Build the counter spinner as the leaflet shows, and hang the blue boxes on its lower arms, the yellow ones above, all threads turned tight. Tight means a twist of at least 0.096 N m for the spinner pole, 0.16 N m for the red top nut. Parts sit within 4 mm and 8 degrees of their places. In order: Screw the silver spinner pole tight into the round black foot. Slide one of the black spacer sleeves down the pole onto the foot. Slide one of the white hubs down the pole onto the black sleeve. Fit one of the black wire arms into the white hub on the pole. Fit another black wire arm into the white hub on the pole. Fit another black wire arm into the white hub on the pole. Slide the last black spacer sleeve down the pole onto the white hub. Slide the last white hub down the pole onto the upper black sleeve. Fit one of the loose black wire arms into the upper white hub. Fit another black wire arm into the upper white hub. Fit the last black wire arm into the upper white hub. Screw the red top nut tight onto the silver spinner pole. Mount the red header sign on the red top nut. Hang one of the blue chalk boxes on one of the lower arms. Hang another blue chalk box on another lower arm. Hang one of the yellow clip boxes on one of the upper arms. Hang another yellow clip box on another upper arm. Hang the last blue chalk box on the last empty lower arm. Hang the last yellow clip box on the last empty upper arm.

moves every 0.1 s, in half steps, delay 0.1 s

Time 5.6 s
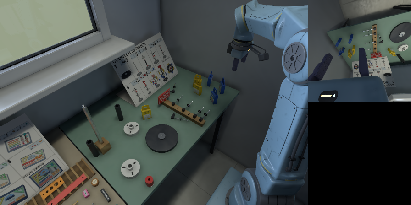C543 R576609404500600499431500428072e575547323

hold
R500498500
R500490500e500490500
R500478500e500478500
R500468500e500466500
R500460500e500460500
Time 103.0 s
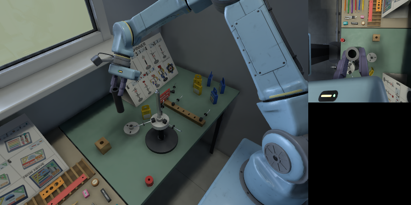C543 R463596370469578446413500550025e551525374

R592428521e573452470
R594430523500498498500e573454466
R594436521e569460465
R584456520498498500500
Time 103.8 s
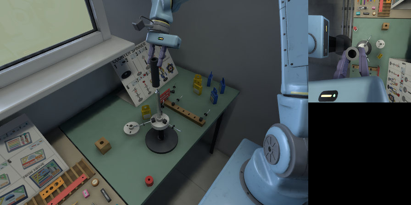C543 R494581377471579445412500548025e574513365

hold
hold
hold
R502512502
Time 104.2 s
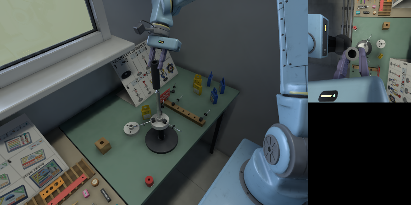C543 R494582377471579445412501548025e574513365

R504524503500500498500
R502530502
R500532500
R500542500
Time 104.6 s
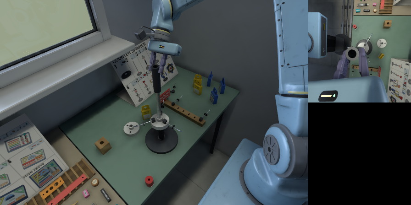C543 R494587378472579445412501548025e573514367

R500554500e500522526
R500568502e499530534
R502578500
R500582500
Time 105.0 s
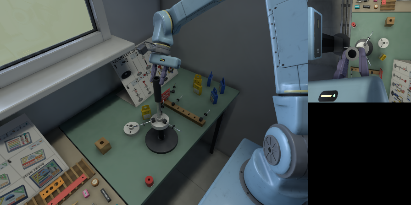C543 R494602378471579445412501548025e572521374

R500580500
R500572500
R500562500
R500544500e497528522
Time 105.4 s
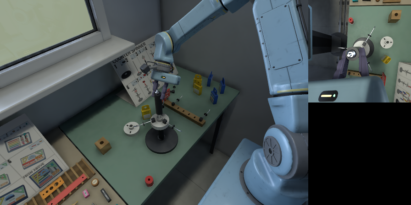C543 R494619377472579445412501547025e569529381

R502530500500500500514
R502514500
hold
R500500500
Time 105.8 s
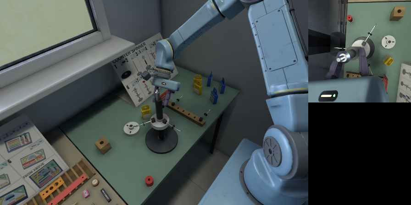C543 R494623377471579445412501547039e569532383

hold
R495500503
R491500505
hold
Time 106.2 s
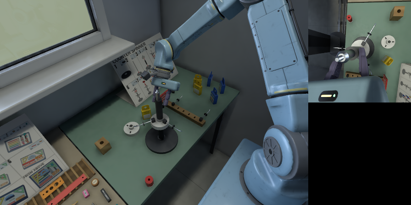C543 R494623378472579445412501547039e569532383

hold
hold
R506480513
R514460528502498500500
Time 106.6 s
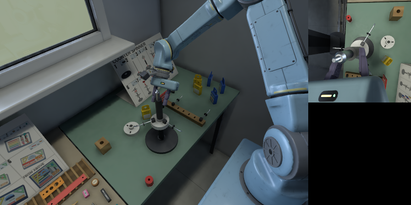C543 R493622378472579445412501547039e568532383

R519448535506484499500
R517448535510468497500
R509464525515452496500
R498484516515442492500
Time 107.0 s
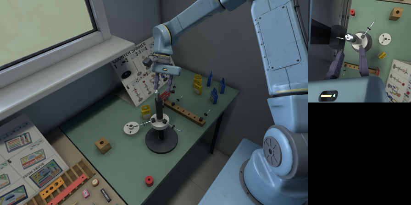C543 R497611386485583447404499527039e567528380

R485502504516436488500e435516503
R478514497514436484500
R475526492511436481500
R467534489509436479504
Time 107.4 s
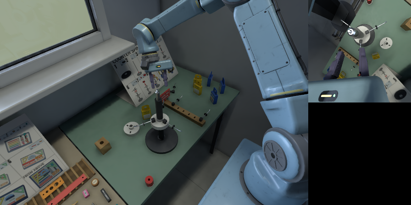C543 R493613386518588455403510480039e551532380

R463540489507436477500
R461542489504438474500
R457548488500438472500
R455552488498438471500
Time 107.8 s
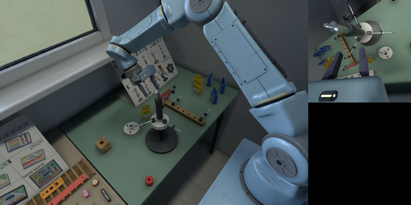C543 R485622384551582474426526439043e528541376

R451556487494438471500
R451558489490440472500e393576457
R449562491486440472500e400582450
R448566495484440471500
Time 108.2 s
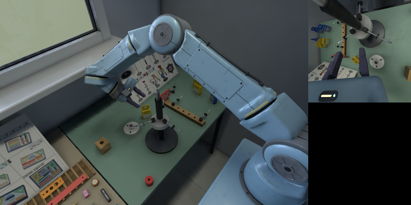C543 R475634383573568497467532411043e504557366

R448568497481440475500
R448572499477440477500
R449578503473442478500
R451584507472444480500
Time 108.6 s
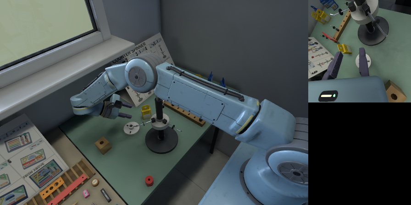C543 R463649383581555520513517402043e488577353

R458590514474452484500
R469590520479464489500
R489578523489478494500
R505556519
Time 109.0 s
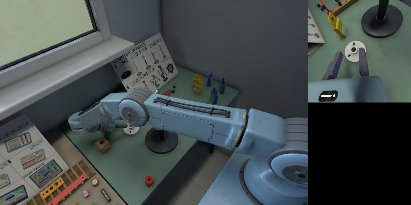C543 R457668386579552533539500408043e483599346

R508530513
hold
hold
hold
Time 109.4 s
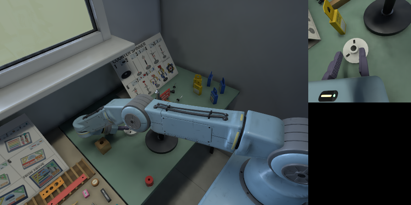C543 R458671388578552534540500408043e484603346

R513518508
R524532513498498500500e513508526
R524534517
R516524518
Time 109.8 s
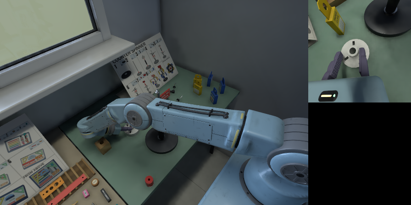C543 R461676390578553534541499409043e485603349

R509514509
hold
hold
R498498500500500500460
R500500502500500500460
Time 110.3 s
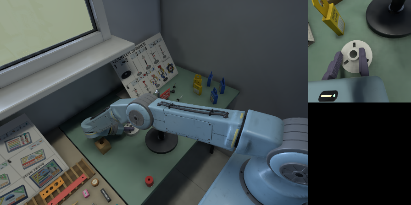C543 R463678392578553534541499409043e486605351

R500500500500500500460
R500500500500500500466
hold
hold
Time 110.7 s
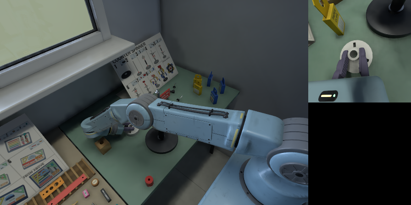C543 R463678392578553534541499409025e486606351

R500498500
R500488500
R500480500
R500478500
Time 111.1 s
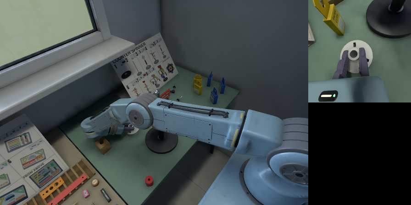C543 R463677392578553534541499409024e486604351

R500480500
R500486500
hold
hold
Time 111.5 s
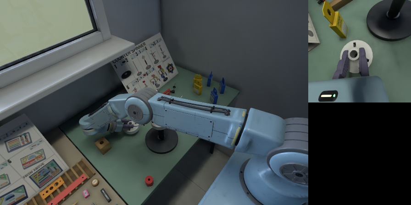C543 R463673392578553534541499409024e486600352

R500474500
R502444498
R507414495
R511396491502500500500e514392512
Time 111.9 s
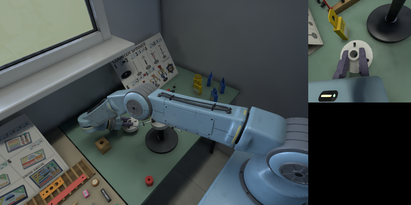C543 R463665391578553534541499409024e487588353

R516384488502498500500e523382509
R522380487e524382499
R527378483502500498500e533382493
R531382480502500498500
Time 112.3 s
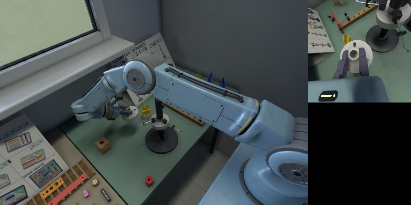C543 R466643389577553536542500409024e491568354

R537386479
R541384478
R550388475500502500500e555398479
R556396472500504500500e561404480
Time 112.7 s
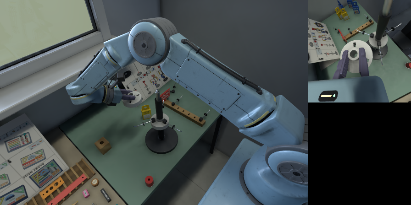C543 R476614384577552537542501409024e503538349

R569402471500508500500e568408479
R579414469498510500500
R583444471496514499500
R574474474496516499500
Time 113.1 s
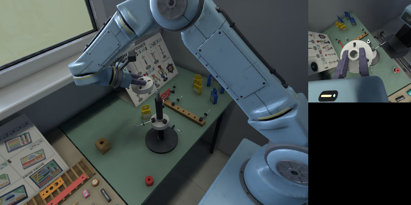C543 R491595378579553532537501407024e518520345

R549504485496512499500
R519524495498506500500
R502522500
R500508500500502500500
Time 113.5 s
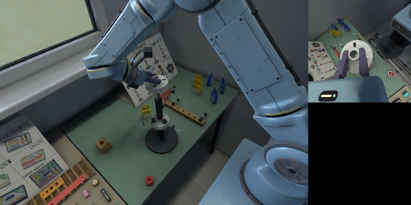C543 R500595375581553525530499405024e522518346

hold
hold
R500512500
R500522500
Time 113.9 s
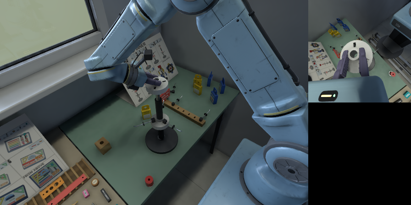C543 R500597375581553525529499404024e521519347

R500530500
R500532500e493518519
R500538500
R500542500
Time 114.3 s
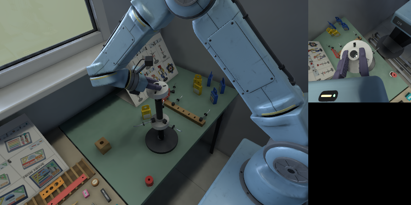C543 R500602375581553525529499404024e520522350

R500536500
R500526500500500500513
R500514500
hold
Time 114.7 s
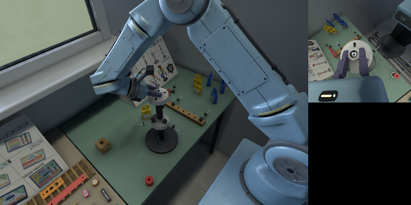C543 R500610375581553524529499404032e517527353

hold
hold
R501500496
R503500492
hold
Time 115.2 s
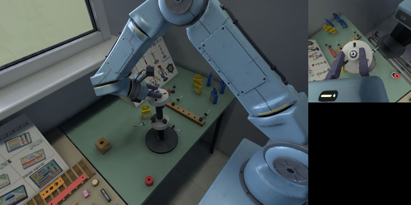C543 R500611374581553524529499404038e517526353

R500500498
hold
hold
R485482494
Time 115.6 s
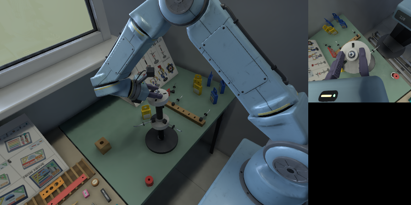C543 R501611374581553525529499404038e517526353

R473464492500498500500
R492456501496496501500
R526458518491492505496
R568476536482486514500e583450514
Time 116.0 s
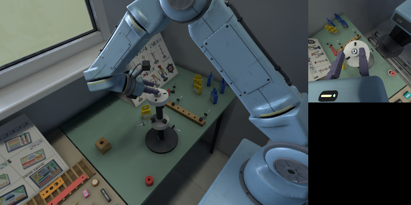C543 R499603374580554525532497405038e518523349

R595498545475480521490e608448525
R604524549472478524500e612456526
R599546542474480529500e603470526
R590568539476484531500e594486533
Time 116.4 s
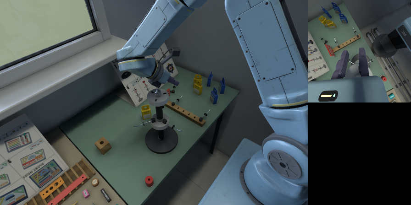C543 R519605383567571524546486412027e538513354

R584580534477486531500e585500540
R573590530477486533500
R567598527479488535500
R557604524481490534500
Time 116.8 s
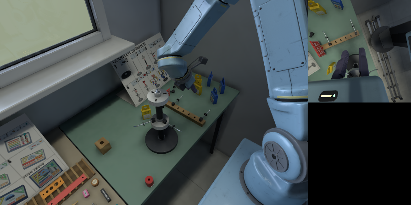C543 R538626391542590514560484422027e561514366

R550608521483490534500e575554569
R542612518485490534500e577568571
R538614515485490534500e573578571
R526612514487490533500e566586566
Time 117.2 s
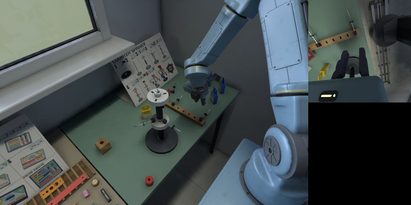C543 R547648394520598505568490427027e573524377

R518606513490492529500e558590559
R509584509493494521500
R501558508496496514500
R497530504
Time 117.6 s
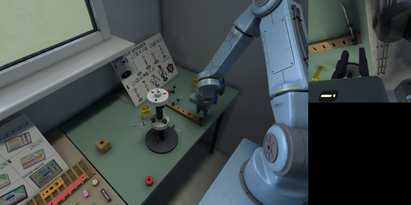C543 R550668396501600498573498432027e585543390

R500510502500500502500
hold
hold
R498520500500502502500
